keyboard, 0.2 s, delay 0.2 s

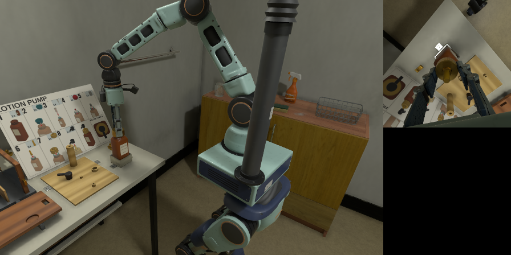R -286 455 861, 0 100 0, 43 0 -90, 47. Camera 622, 2 45 89, 100 -4 0

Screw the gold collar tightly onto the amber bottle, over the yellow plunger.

> e22 x11
